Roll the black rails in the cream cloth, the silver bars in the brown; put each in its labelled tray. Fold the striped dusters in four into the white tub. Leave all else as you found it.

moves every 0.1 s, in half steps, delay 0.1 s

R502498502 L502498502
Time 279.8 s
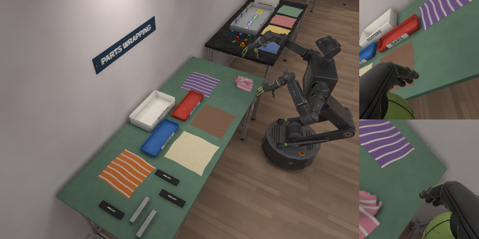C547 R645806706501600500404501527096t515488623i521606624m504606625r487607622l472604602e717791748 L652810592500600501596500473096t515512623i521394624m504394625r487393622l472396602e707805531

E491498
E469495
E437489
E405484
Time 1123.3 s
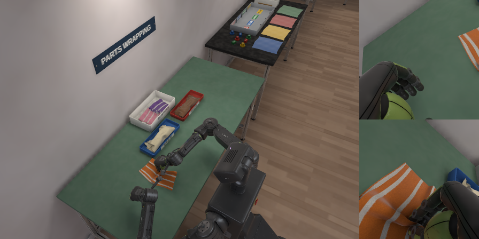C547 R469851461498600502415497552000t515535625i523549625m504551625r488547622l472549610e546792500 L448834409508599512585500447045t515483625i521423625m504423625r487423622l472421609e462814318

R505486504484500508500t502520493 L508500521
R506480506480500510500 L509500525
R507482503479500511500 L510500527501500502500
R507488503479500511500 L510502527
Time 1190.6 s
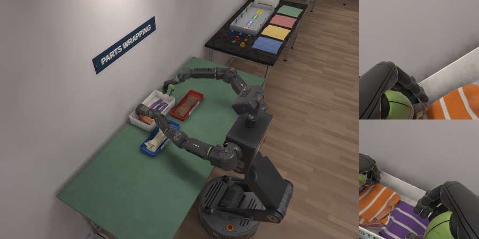C547 R475811596479595476413493548031t515524624i521570626m504570625r488570622l472572609e584771597 L428837579473587540573546449000t515457624i521447625m504450625r487449622l472447610e501801482

hold
hold
Li500503499
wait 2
Li500502499
L505498492
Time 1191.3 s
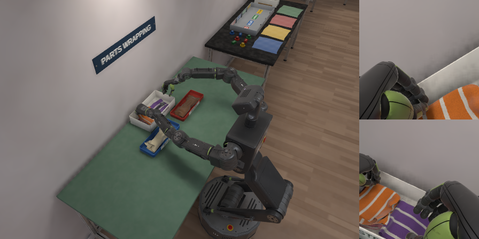C547 R475811596479595476413493548031t515524624i521570626m504570625r488570622l472572609e584771597 L428837579472587541573546449000t515458624i521448626m504450625r487449622l472447610e501801483

hold
hold
L504496495
hold
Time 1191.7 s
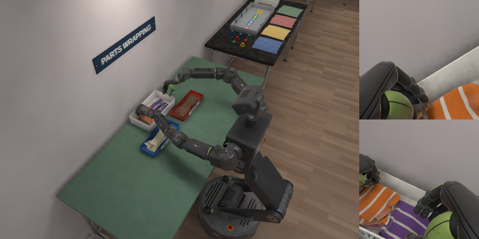C547 R475811596479595476413493548031t515524624i521570626m504570625r488570622l472572609e584771597 L428837578472587540573546449000t515458624i521447625m504450625r487449622l472447610e501802482

hold
L502500496
L504502495
L504504495501500502500
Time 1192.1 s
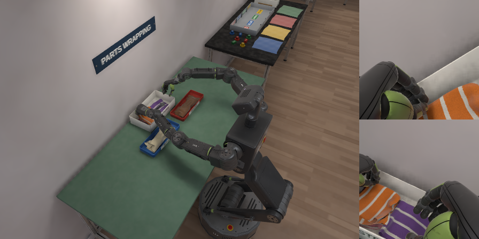C547 R475811596479595476413493548031t515524624i521570626m504570625r488570622l472572609e584771597 L428837578472587540573546449000t515458624i521447625m504450625r487449622l472447610e501802482

L503506493
L504506495
L506504494
L506504494
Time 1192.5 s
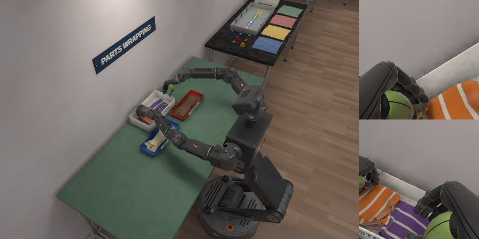C547 R475811596479595476413493548031t515524624i521570626m504570625r488570622l472572609e584771597 L428839578472587541572547450000t515458624i521447625m504450625r487449622l472447610e501803481

L506504494
L507504493
L509502492
L509500492
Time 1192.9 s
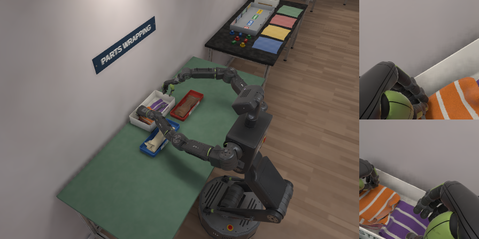C547 R475811596479595476413493548031t515524624i521570626m504570625r488570622l472572609e584771597 L429840578472587541572547450000t515458624i521447625m504450625r487449622l472447610e500805480

L510500494
L510500494
L508498495
hold
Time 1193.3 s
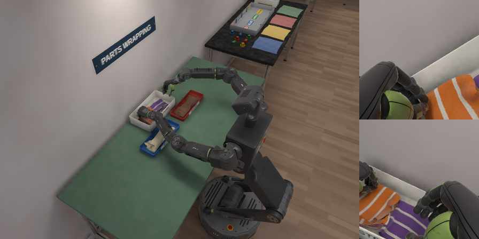C547 R475811596479595476413493548031t515524624i521570626m504570625r488570622l472572609e584771597 L431841577472587541572547450000t515458624i521447625m504450625r487449622l472447610e499806477

hold
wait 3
L502496499
hold
hold
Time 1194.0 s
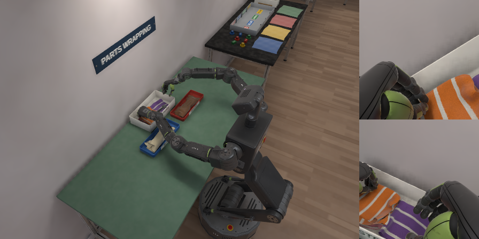C547 R475811596479595476413493548031t515524624i521570626m504570625r488570622l472572609e584771597 L431841577472587541572547450000t515458624i521447625m504450625r487449622l472447610e499807477

hold
L501496497
L498494497501500502500
L496492498502500503500
L493494500502500503500
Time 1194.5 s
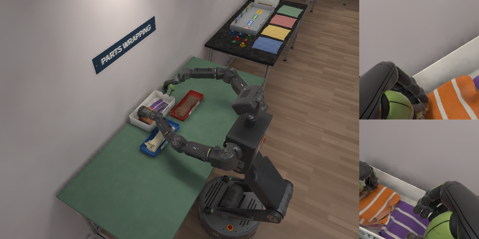C547 R475811596479595476413493548031t515524624i521570626m504570625r488570622l472572609e584771597 L430840577471587541572548450000t515458624i521447625m504450625r487449622l472447610e499806478

L494494501502500503500
L494498501
L494500501
L494502499
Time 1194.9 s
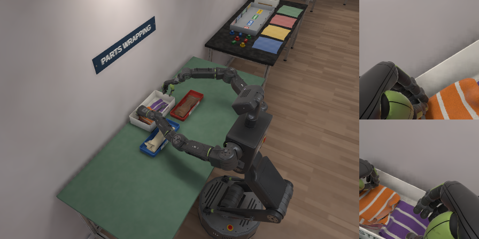C547 R475811596479595476413493548031t515524624i521570626m504570625r488570622l472572609e584771597 L428840578470586542571550450000t515458624i521447625m504450625r487449622l472447610e501805481

L498504497503500501500e505488516
L500506496
L500506493
L507506496t501493498i500504498m500503499r500504500l500504500
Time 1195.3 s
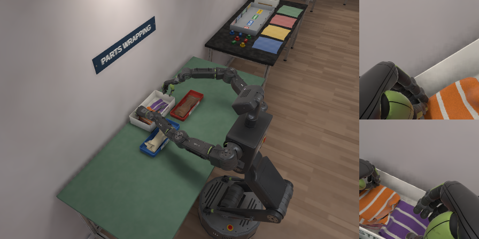C547 R476811596479595476413493548031t515524624i521570626m504570625r488570622l472572609e584771597 L427842579469585543571550451000t515458624i521447625m504450625r487449622l472447610e503802484

L506506494t502487495i499507497m500504498
L506502494t502484494i499509497m500505498
L506500494i499509497
L507500493
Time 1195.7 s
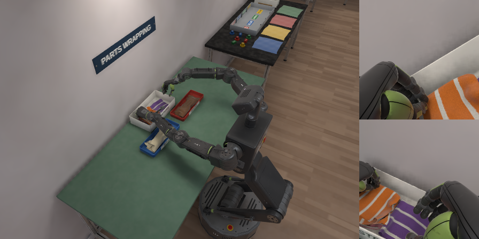C547 R475811596479595476413493548031t515524624i521570626m504570625r488570622l472572609e584771597 L427843579470585543571550451000t515456623i521447625m504451625r487453622l472451610e503803484

L509500492i499509496
L511500491
L512500490i499509496
L512498493
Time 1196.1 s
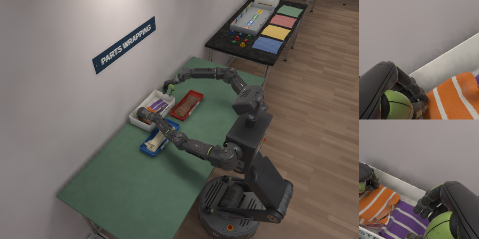C547 R475811596479595476413493548031t515524624i521570626m504570625r488570622l472572609e584771597 L428844578469585543571550451000t515455623i521447625m504452625r487453622l472451610e501805481

L508496495
L507498496
L504498495
hold
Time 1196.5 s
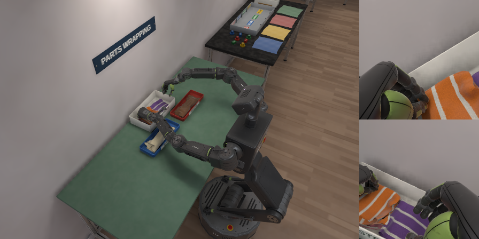C547 R475811596479595476413493548031t515524624i521570626m504570625r488570622l472572609e584771597 L430844578470585543571550451000t515455623i521447625m504452625r487453622l472451610e500806479

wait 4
L501498494
hold
hold
hold
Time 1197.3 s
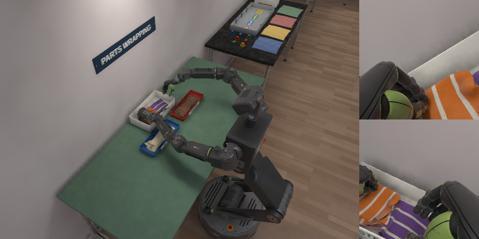C547 R475811596479595476413493548031t515524624i521570626m504570625r488570622l472572609e584771597 L430844577470585543571550451000t515455623i521447625m504452625r487453622l472451610e500806478

L505494497t502489495i499507497m501502498r500498500l500498500
L505490497497500499500t501500499i499500499m500495500r500492500l500496500
L502486496t500511501i500492500m500490501r500490500l499489500
L502484499497498499500t500514501i500491500m500490500r500486501l500488500
L501486497m500490500r500491500
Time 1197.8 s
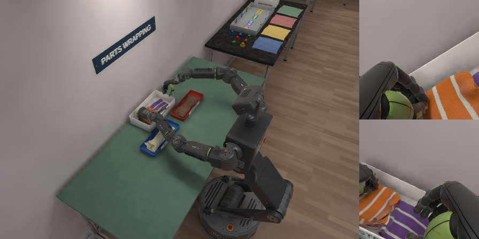C547 R475811596479595476413493548031t515524624i521570626m504570625r488570622l472572609e584771597 L430843578470586542571549450000t515457623i521445625m504447625r487447621l472447610e499805478

L502490499498500501500t500506501m500494500r500494500l500493500
L498494497l500496500
L497496499499500498500
L496496500
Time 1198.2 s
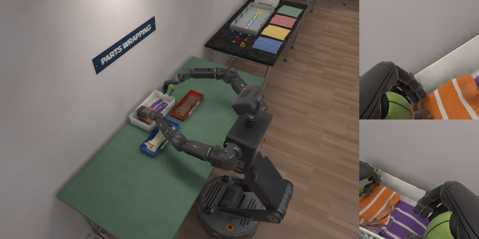C547 R475811596479595476413493548031t515524624i521570626m504570625r488570622l472572609e584771597 L429841578469586540571549450016t515469624i521438625m504438625r487437622l472435610e500804480

L497496499
L498496497
L501498497
L502502496
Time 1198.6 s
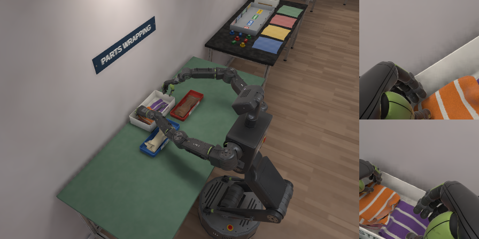C547 R475811596479595476413493548031t515524624i521570626m504570625r488570622l472572609e584771597 L428841579470587540572548450016t515469625i521438625m504437625r487437622l472435610e502802483

L504504495
L504504495
L504506495
L504508495
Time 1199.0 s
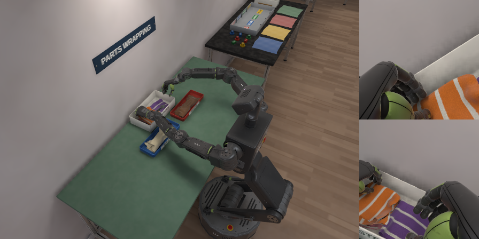C547 R475811596479595476413493548031t515524624i521570626m504570625r488570622l472572609e584771597 L428842579470587540572548450016t515469625i521438625m504437625r487437622l472435610e503802484

L503506493
L504502495
hold
hold
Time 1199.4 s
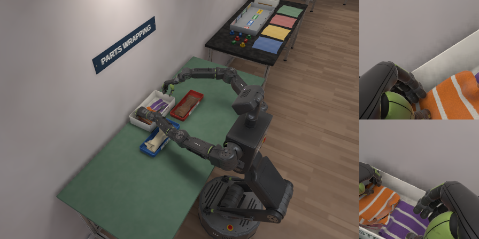C547 R475811596479595476413493548031t515524624i521570626m504570625r488570622l472572609e584771597 L428844579470587540572548450016t515469625i521438625m504437625r487437622l472435610e504803486

hold
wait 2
L506496494
hold
hold
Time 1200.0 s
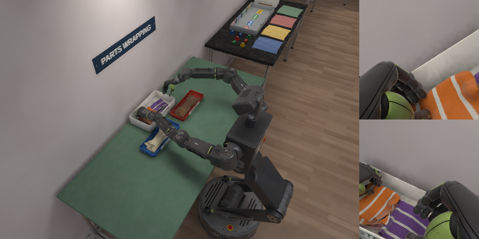C547 R476811596479595476413493548031t515524624i521570626m504570625r488570622l472572609e584771597 L428844579470587540572548450016t515469625i521438625m504437625r487437622l472435610e504803485

hold
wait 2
L506496494
L509498492499500498500
L508498490498500497500
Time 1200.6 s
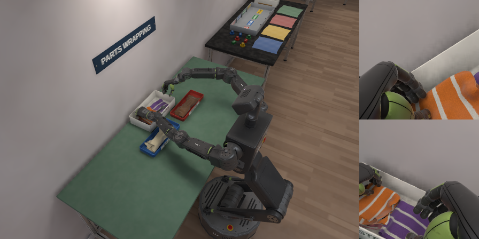C547 R476811596479595476413493548031t515524624i521570626m504570625r488570622l472572609e584771597 L428844578470587540572548450016t515469625i521438625m504437625r487437622l472435610e503803484

L509498492497500495500
L509498492
L507498493498500497500
L507500493498500497500
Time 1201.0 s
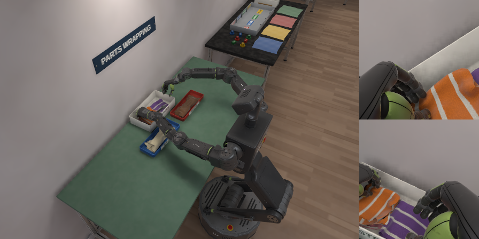C547 R476811596479595476413493548031t515524624i521570626m504570625r488570622l472572609e584771597 L430845577472588538573545449016t515469625i521438625m504437625r487437622l472435610e502804482

L510496494498500497500
L509498492498500497500
L507498493498500497500
L507498493498500497500
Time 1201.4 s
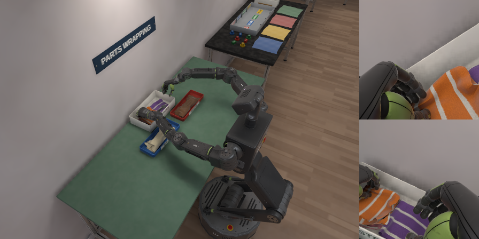C547 R475811596479595476413493548031t515524624i521570626m504570625r488570622l472572609e584771597 L431845577475590536574542448016t515469625i521438625m504437625r487437622l472435610e501804481

L507498493498500497500
L506498494
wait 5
L502498496
hold
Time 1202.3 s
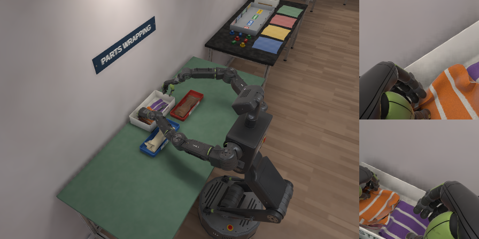C547 R475811596479595476413493548031t515524624i521570626m504570625r488570622l472572609e584771597 L432845576477591535575540447016t515469625i521438625m504437625r487437622l472435610e500804480

hold
L501496497
L499492498502500499500
L499488498
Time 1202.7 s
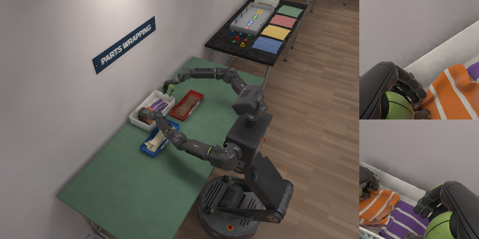C547 R475811596479595476413493548031t515524624i521570626m504570625r488570622l472572609e584771597 L431845577477591535575540447016t515469625i521438625m504437625r487437622l472435610e501803481

L498484497501500502500
L498478497
L500474496502500499500
L501468494
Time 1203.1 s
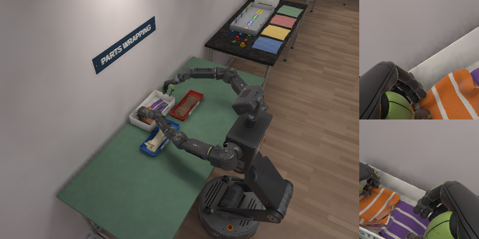C547 R475811596479595476413493548031t515524624i521570626m504570625r488570622l472572609e584771597 L430842577476590535575540448016t515469625i521438625m504437625r487437622l472435610e501802482

L502464492501502497500e487480491
L501462490500502496500
L503458489501500494500
L507456484500500493500
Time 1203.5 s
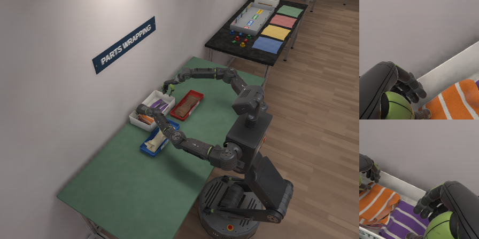C547 R475811596479595476413493548031t515524624i521570626m504570625r488570622l472572609e584771597 L430835576479591536576539447016t515469625i521438625m504437625r487437622l472435610e498798480

L508456479498502489500
L512454474497502488500
L516454469498502489500
L517456463498502489500
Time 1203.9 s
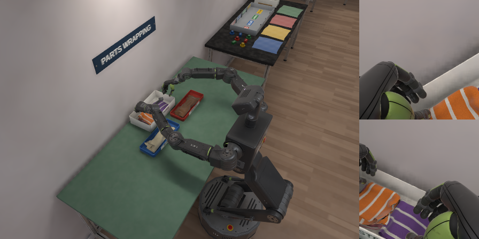C547 R475811596479595476413493548031t515524624i521570626m504570625r488570622l472572609e584771597 L432826573486592535578533446016t515469625i521438625m504437625r487437622l472435610e494794474

L519462462499502487500
L522466463497502488500
L520470461494502487500
L522472460493502485500
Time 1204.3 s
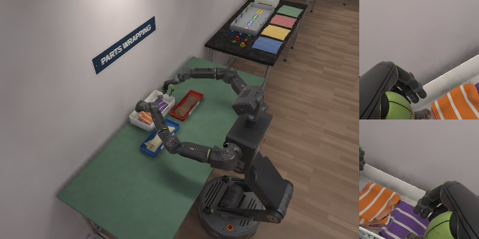C547 R475811596479595476413493548031t515524624i521570626m504570625r488570622l472572609e584771597 L436818565494594534580525445016t515469625i521438625m504437625r487437622l472435610e489792465

L526476455493500485500
L529478451493500485500e487484461
L529480449493502485500
L524486459495500489500
